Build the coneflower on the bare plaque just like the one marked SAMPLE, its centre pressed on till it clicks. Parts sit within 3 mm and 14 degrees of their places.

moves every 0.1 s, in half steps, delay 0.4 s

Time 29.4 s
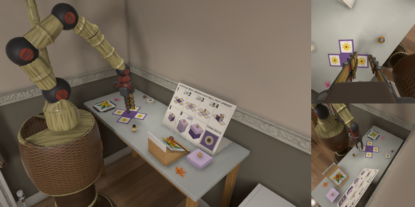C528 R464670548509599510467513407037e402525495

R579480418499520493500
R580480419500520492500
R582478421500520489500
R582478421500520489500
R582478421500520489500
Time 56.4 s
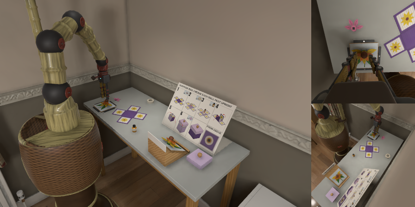C528 R406680615499600500566501425040e394537541

hold
hold
hold
hold
R499498499
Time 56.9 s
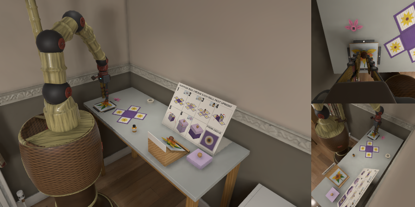C528 R407680615499600500566501425010e394537541

R499506499
R499514499
R499516496
R499514499
R499514496
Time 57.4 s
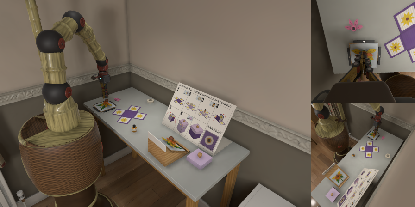C528 R407681615499600500566501425000e394537541

R499518496
R497520497
R497520497
hold
hold
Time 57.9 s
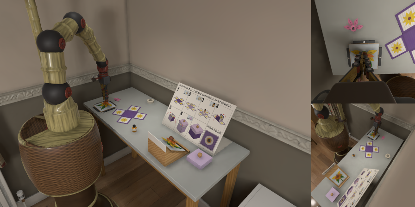C528 R407683615499600500566501425000e394538543

R497502497
R499486496500500500540
R499484496
R497486494
hold
hold
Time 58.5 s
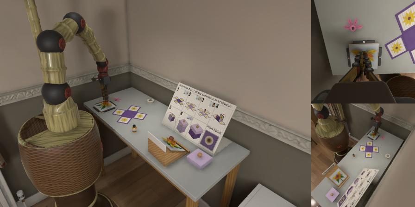C528 R407683615500600499566500425000e394538543

hold
hold
hold
hold
hold
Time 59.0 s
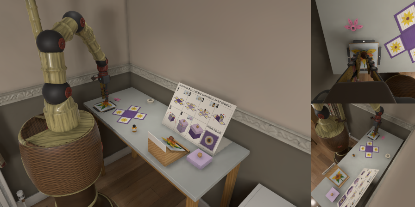C528 R406681615500600500566500425026e393537542

R500498497
R501508496
R504518493
R501520493
R500512497
R499504499
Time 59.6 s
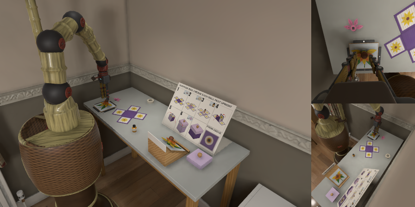C528 R406681615500600500566500425040e393537542

hold
hold
R499496496500500500477
hold
hold
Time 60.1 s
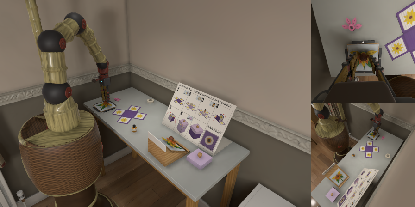C528 R407685614500600499566500425040e394539543

hold
hold
hold
hold
hold
hold
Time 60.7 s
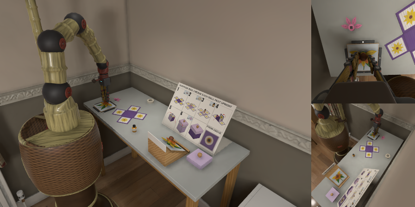C528 R407685614499600499566500425028e394539543

R499496499503500500490
hold
hold
R499496499500500500500
hold
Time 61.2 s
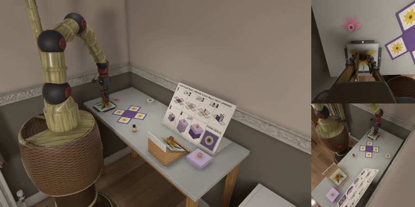C528 R407685614500600499566500425025e394539543

hold
R499494499
R499492499
R499490499
hold
hold
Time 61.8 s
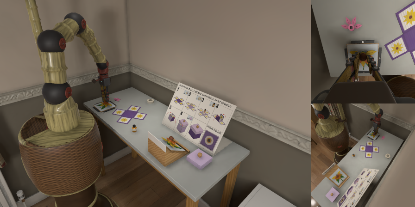C528 R407685614500600500566500425025e394539543

R499494499
hold
hold
R499498499
R499502499501500501511
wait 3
